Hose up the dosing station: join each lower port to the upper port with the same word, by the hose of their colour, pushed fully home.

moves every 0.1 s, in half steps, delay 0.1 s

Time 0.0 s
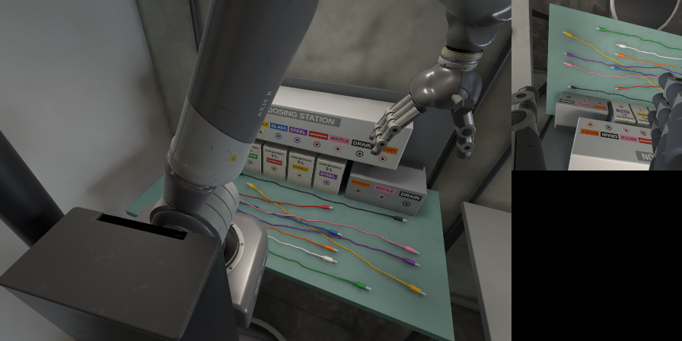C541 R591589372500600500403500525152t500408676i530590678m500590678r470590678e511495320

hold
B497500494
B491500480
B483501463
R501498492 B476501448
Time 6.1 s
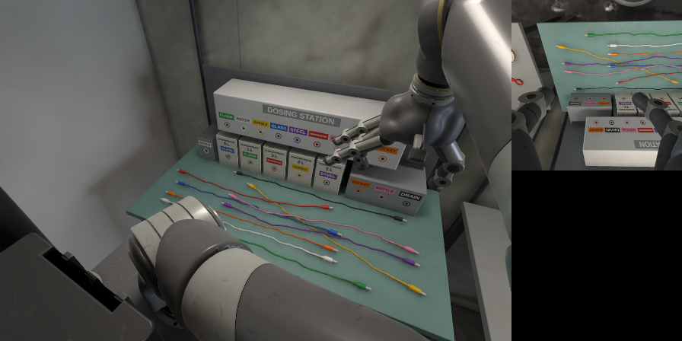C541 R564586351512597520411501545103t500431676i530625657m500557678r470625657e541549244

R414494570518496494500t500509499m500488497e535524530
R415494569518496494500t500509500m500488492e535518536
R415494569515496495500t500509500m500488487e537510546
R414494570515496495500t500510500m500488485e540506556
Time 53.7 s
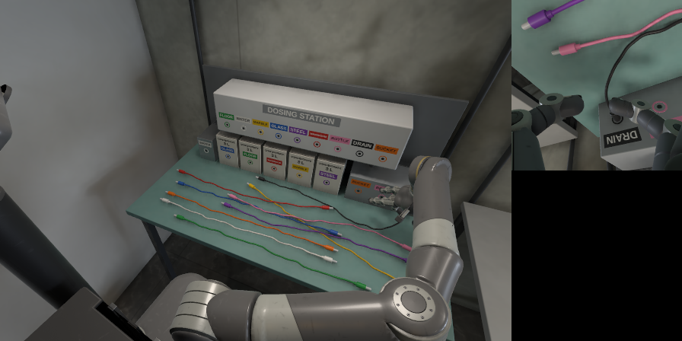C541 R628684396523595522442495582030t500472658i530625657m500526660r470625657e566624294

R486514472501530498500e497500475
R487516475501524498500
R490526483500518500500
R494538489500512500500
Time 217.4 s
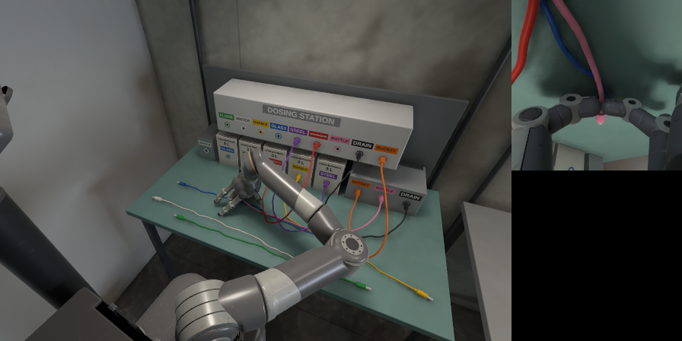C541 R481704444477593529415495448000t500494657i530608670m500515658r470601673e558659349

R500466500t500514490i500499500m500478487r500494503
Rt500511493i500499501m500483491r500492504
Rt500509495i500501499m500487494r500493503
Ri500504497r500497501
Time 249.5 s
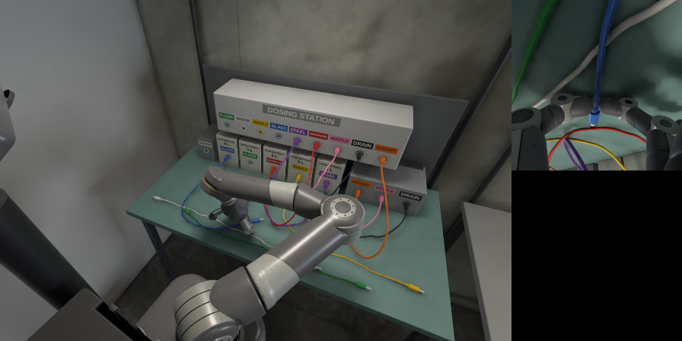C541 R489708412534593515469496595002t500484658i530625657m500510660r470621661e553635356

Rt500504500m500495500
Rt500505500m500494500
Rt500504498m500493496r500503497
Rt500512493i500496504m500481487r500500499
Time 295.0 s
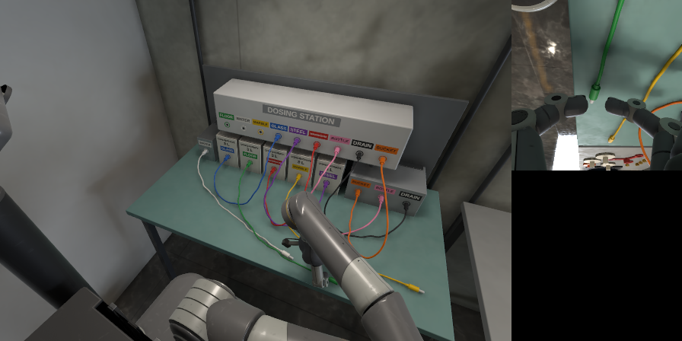C541 R553697355536593491535496594020t500477658i530625657m500521660r470624657e562632269

R500502500500502500500
R501514503500506500500
R500528504501512498500
R500536506501514498500
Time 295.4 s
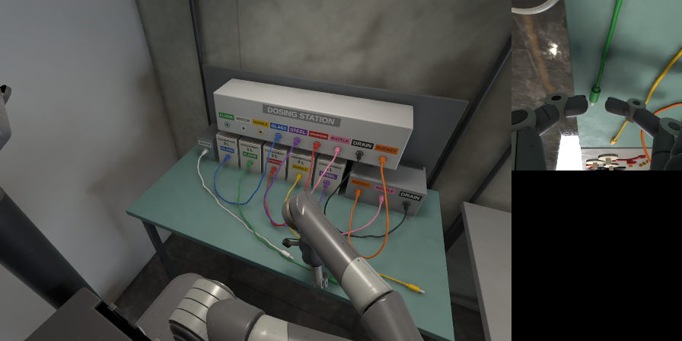C541 R553700356536593489539495592020t500477658i530625657m500521660r470624657e563633271

R500538506500512500500e507502520
R501534503500508500500
R500524500
R498512499
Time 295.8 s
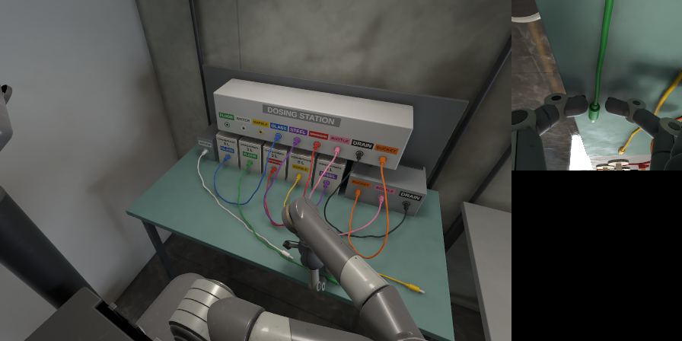C541 R553707356536593487545495589020t500477658i530625657m500521660r470624657e564634274

hold
R499502502
hold
Rt500504500m500495500
R500502500
Rt500504500m500495500
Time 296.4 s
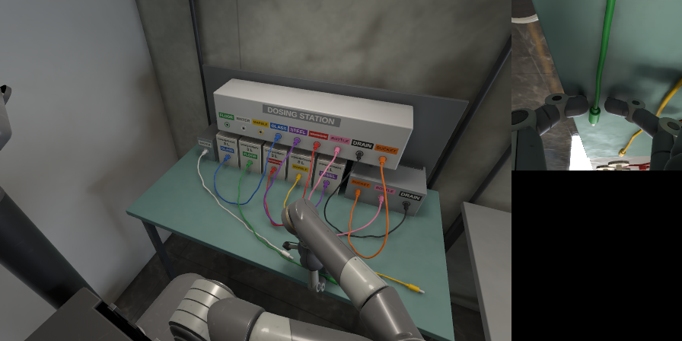C541 R553708356535593487545495589015t500480658i530625657m500517660r470624657e564634274

Rt500503501m500495500
Rt500503501m500495500
Rt500503501m500495500
Rt500504500m500495500
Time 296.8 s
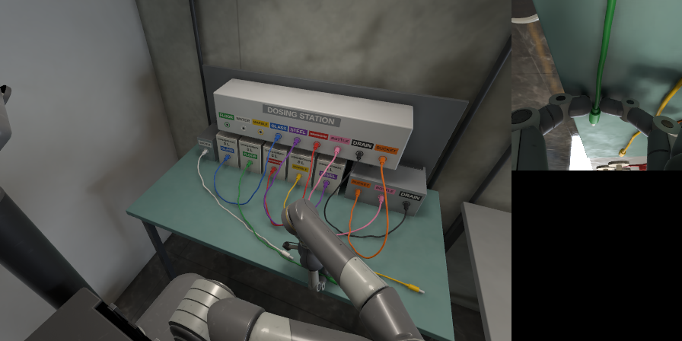C541 R553708356535593487545495589006t500483658i530625657m500512660r470624657e564634274

Rt500504500m500495500
Rt500504500m500494500
Rt500504500m500494499
Rt500500499m500498499
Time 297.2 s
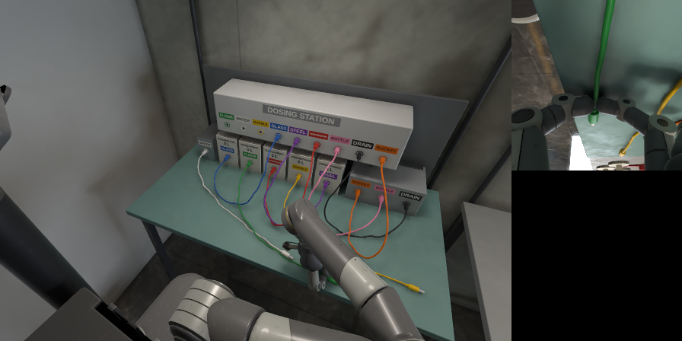C541 R553707356535593487545495589000t500485658i530625657m500508661r470624657e564634274

Rt500508495i500497503m500487491r500497503
Rt500516490i500493506m500476482r500493506
Rt500521486m500469475
Ri500492507r500492506
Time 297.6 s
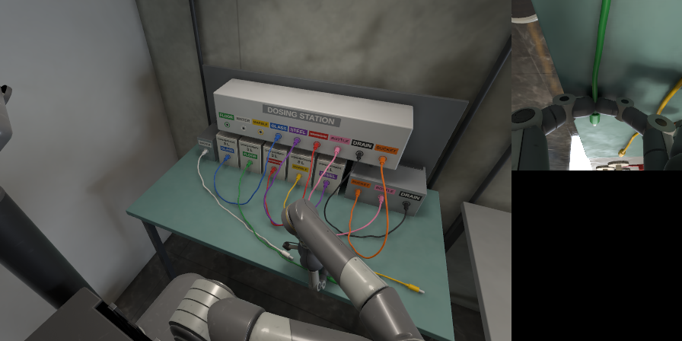C541 R553708357536593487545495589000t500487657i530624658m500507660r470620661e564635274

Rt500519487r500492506
Rr500492506
Ri500490508r500492505
R501498498i500490508r500492505
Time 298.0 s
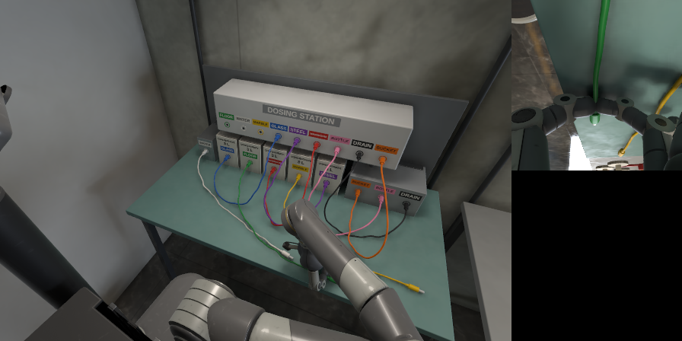C541 R553708357536593488545494589000t500487657i530622660m500507660r470610668e564635273

R501482498r500492505
R499464497i500491507r500492505
R500456500i500492506r500492504
R500460500t500516489i500493505m500473480
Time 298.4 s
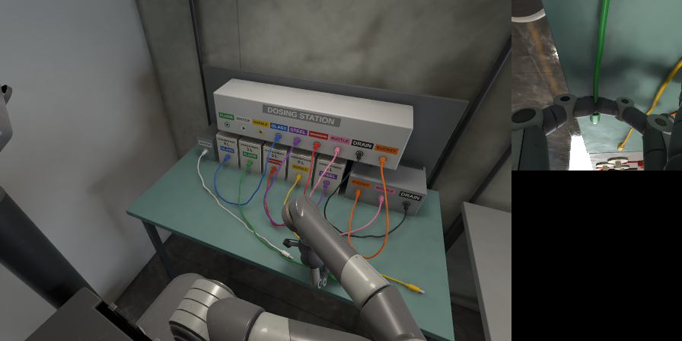C541 R553701356536593487545495589000t500487657i530612668m500507660r470600674e563630273

R500476500t500513492i500492505m500478485r500493503
Rt500510494m500482489r500493503
Rt500509495i500498501m500484490
Ri500498501r500497501
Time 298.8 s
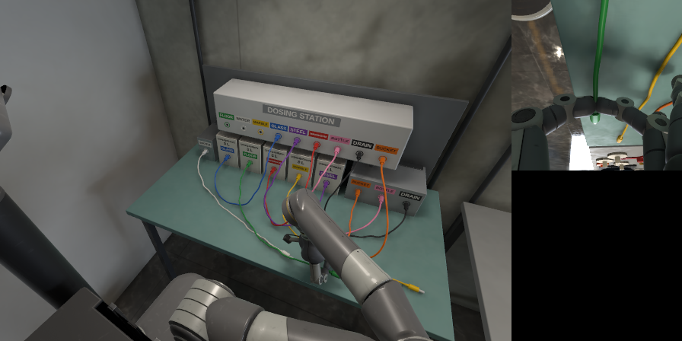C541 R553698356536593487545495589000t500487657i530604673m500507660r470592677e562628273

R499496502m500484490r500501500
R496478505498498499500r500502499e501492507
R489456511499496497500
R477434523498490495500i500499500r500501499
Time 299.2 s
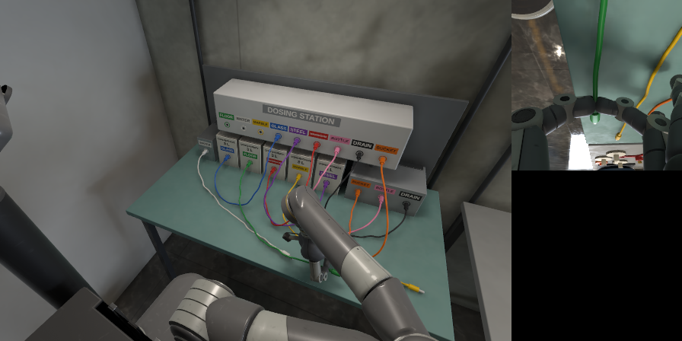C541 R552695357536592487544496590000t500487658i530603673m500507660r470593677e563627274

R468420534496482490500
R463414543495480487500t500510494i500499500m500482489e491428559
R459412546496480488500t500512492i500497501m500479486r500501500e485432561
R457414547496480488500t500514491i500496502m500477484e477428560
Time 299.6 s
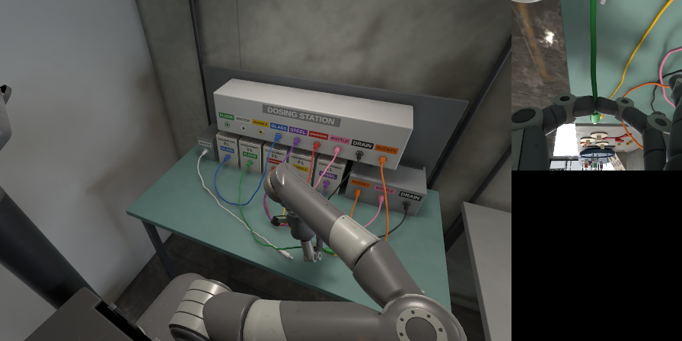C541 R544674367546588491529495595000t500487658i530601674m500507660r470594676e560610287

R454414548496478488500t500516490i500496502m500474481e471426559
R453416550496478488500t500518488i500496502m500471478e466430555
R455418551499478487500t500520486m500469475e461432551
R454418552499478487500e457436547
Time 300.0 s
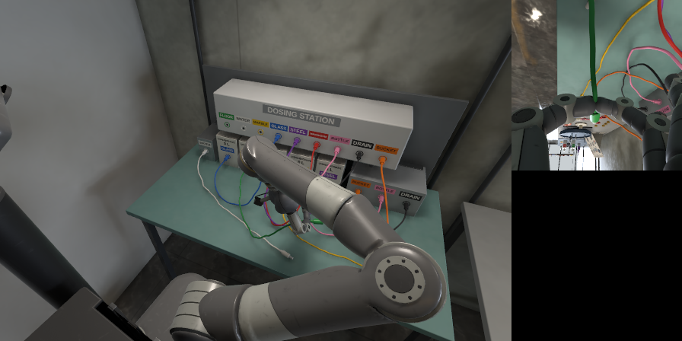C541 R535658376555584496515495599000t500487658i530597676m500507660r470595676e555598297

R452418554499478487500i500498500
R451424555501476487500
R449426559501474487500
R446434562502474490500e458460543
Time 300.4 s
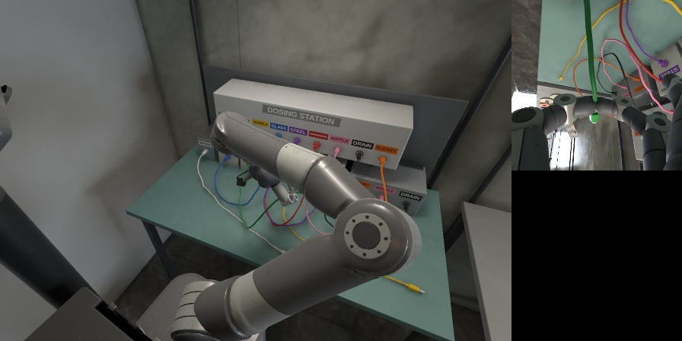C541 R523638391563577508493495600000t500487658i530594676m500507660r470595677e541581309

R440440566502472490500e464470546
R438450570503470493500
R438460572502470494500
R436472575502468494500e476492553
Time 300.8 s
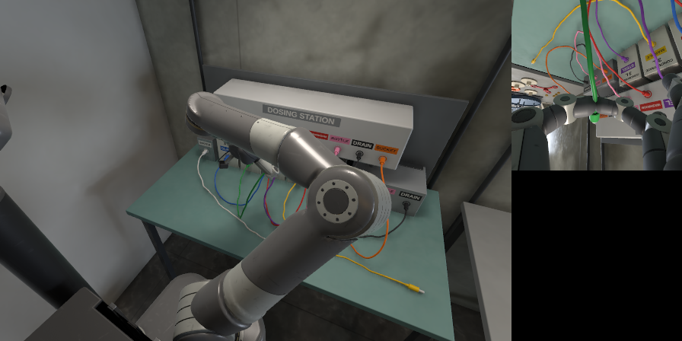C541 R510626407564573523471495596000t500487658i530594676m500507660r470595677e533575319

R432482580503466497500e484504558
R431492582502464501500e490510561
R434500581502464501500e492516562
R434508581502464501500e495522563
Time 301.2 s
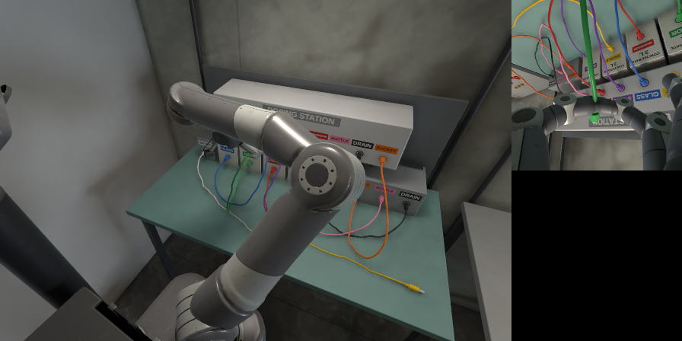C541 R494623425558572539448496585000t500487658i530594676m500507660r470595677e529575333

R434516581501466503500e495528565
R434522581498466504500e496534566
R434528581498464504500e498540566
R436534580498466506500e498544566
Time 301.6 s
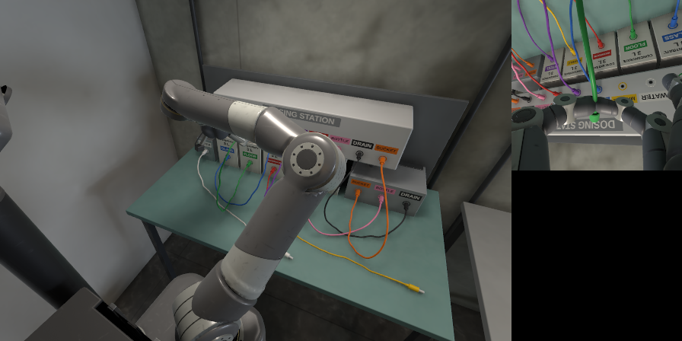C541 R479627443545573551428496569000t500487658i530594676m500507660r470595677e527582348

R437538578496466505500e498546566
R439542579495466507500e496550566
R439544579492466508500e493554564
R442546576488468508500e486558564
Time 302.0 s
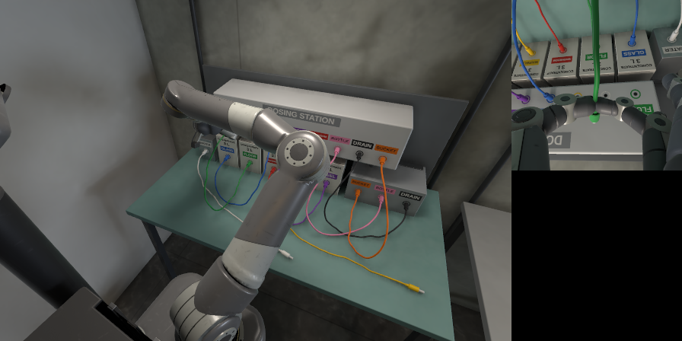C541 R465636461528577557413496549000t500487658i530594676m500507660r470595677e524591363

R449546576485468509500e483558562
R465548574483474510500e478556558
R484550569478482510500e474550552
R499544554481488509500e477540540
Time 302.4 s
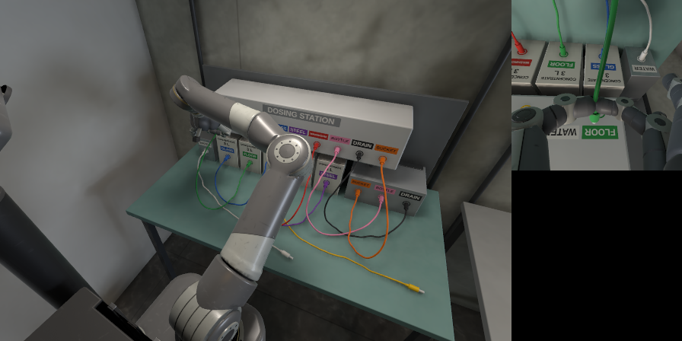C541 R456645477513587548406496533000t500487658i530594676m500507660r470595677e517602376

R510534539486494507500e485528526
R509518519e495516513
Rt500517489i500499501m500472479r500498501e500506504
Rt500514491i500494503m500477484r500495502
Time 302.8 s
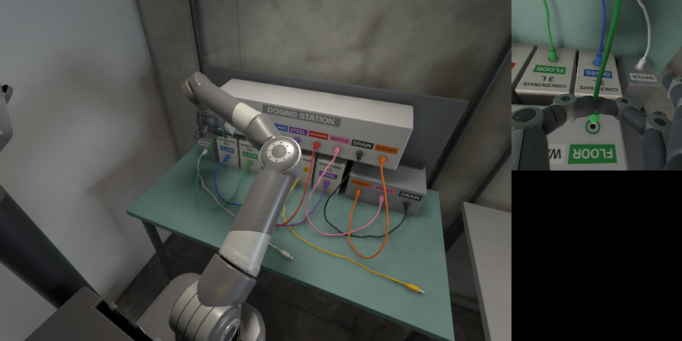C541 R457650482509590543405495530000t500487658i530594676m500507660r470594677e515606380

R503500499t500511493m500482488r500495502
Rt500510495i500497501m500484490r500497501
Ri500502499r500501499
Rt500510494i500504498r500503499
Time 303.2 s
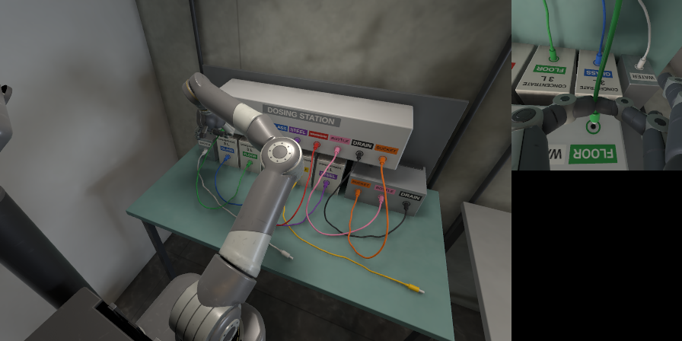C541 R458650482509590543405495530000t500487658i530590678m500507661r470590678e516606379

Rm500483489
Ri500503499r500503499
R504496506498500499500
R510492513
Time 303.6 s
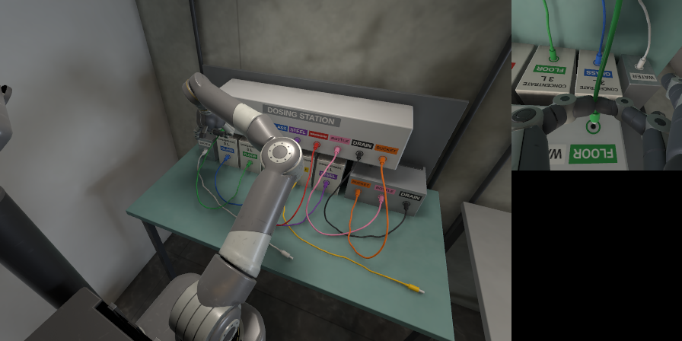C541 R458650483509590543405495531000t500487658i530594676m500507661r470594677e515606380

R510494517497500501500
R508500518
R504504517
R503506514
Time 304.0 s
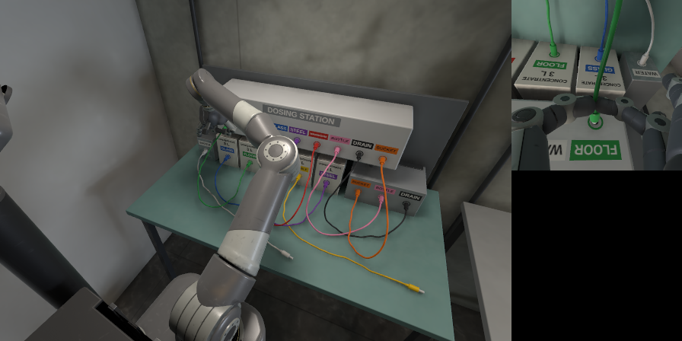C541 R460650487509590542405495531000t500487658i530594676m500507661r470594677e513606381

R501502513
R494500515
R494500515t500513492m500480486
R502500512t500515491m500477484
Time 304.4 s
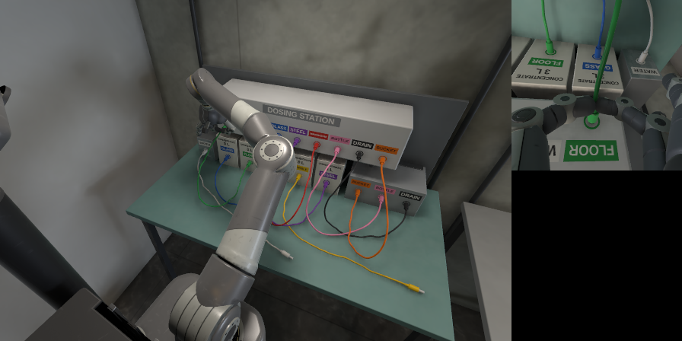C541 R458650489508590542405495531000t500487658i530594676m500507661r470594677e510607382

R506500507t500517489m500474480
Rt500518488m500471478
R504500506t500520486m500469475
Rm500468474
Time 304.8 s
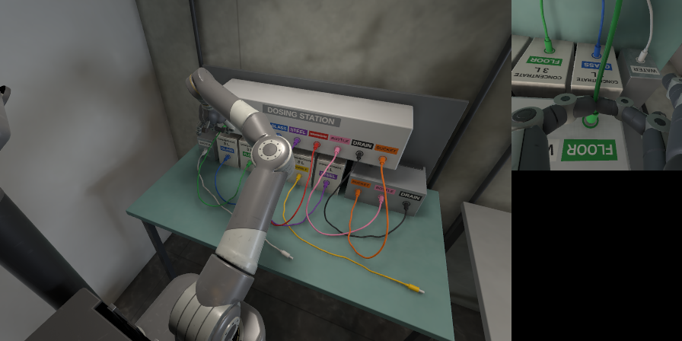C541 R458650489508590542405495531000t500487658i530594676m500507661r470594677e510607383

hold
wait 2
R509502510
R515502517
R519504523e497512507
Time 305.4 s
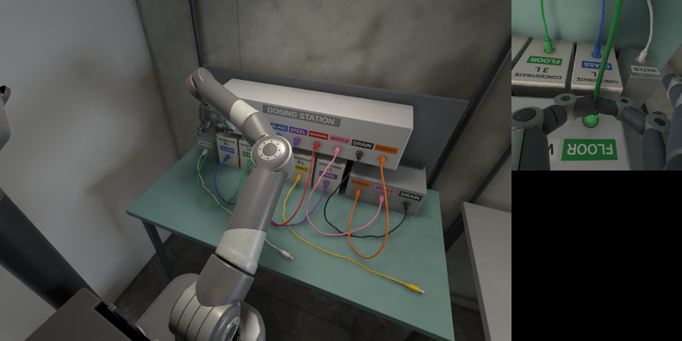C541 R459650490508590542405495531000t500487658i530594676m500507660r470594677e510607383

R520504524e496514509
R522506526
R523504527
Rm500469476
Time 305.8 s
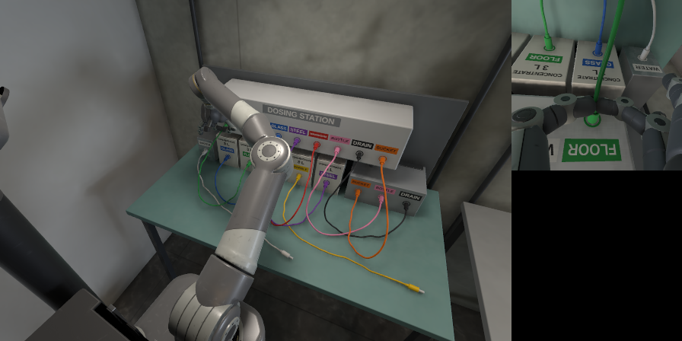C541 R460650491508591541405494530000t500487658i530594676m500507660r470594677e509609384

Rt500517488i500501499m500472479r500501499
R524504525t500515490i500503499m500475482r500503498
R524504525501502498500t500513492i500505498m500478485r500505497
R522502524t500512493i500507497m500479487r500507497
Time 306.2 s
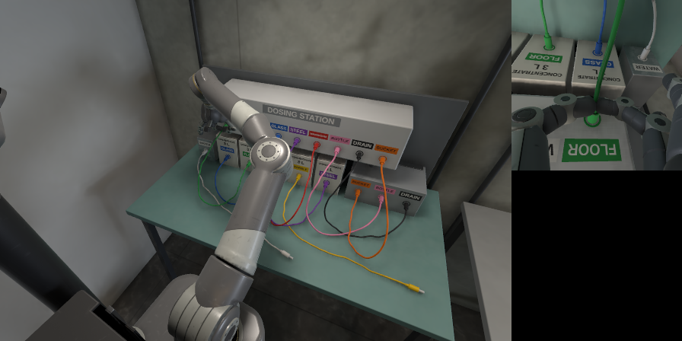C541 R460650491508590542405495530000t500487657i530596676m500507660r470596676e509609384

R515502517t500511494i500506497m500481489r500507497
R507500509t500509496i500507496m500484492r500507497
R502500501t500506497i500507496m500488494r500506496
R497500497t500504498i500508495m500491496r500507496
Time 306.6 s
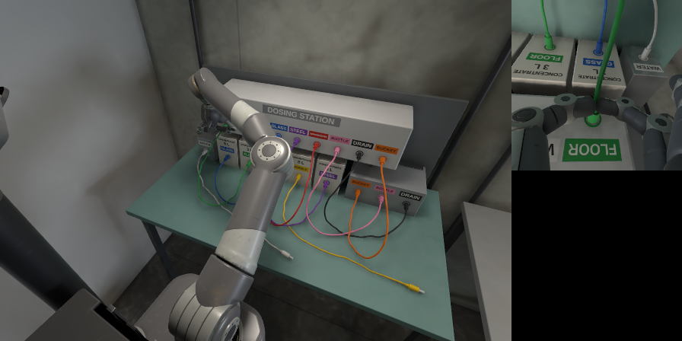C541 R460650491509590542405495531000t500487658i530604672m500507660r470604672e510607383

R499500497i500507495r500507495
R498502499t500505497i500506496m500490495r500506496
Rt500506497
Rm500489494
